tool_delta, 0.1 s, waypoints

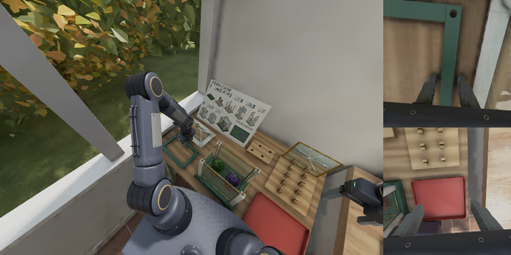R 461 455 57, 0 100 0, 73 0 -68, 80. L -32 727 461, 0 100 0, 72 0 70, 34. Base. Camera 739, 0 77 64, 100 0 0

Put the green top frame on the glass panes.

R499500500499499500500 L499500500500500499466 B500500500
